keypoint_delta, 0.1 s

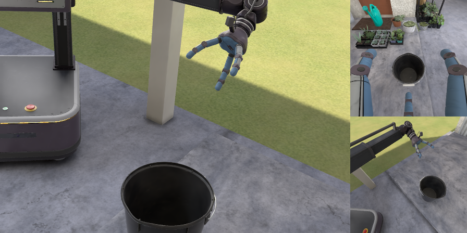R 167 611 1166, -49 55 -68, -55 42 72, 142, tips 0 -82 147, 71 41 147, -71 41 147. Camera 1312, 5 55 83, 100 -9 0

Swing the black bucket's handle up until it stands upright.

R500528500500501500500501500
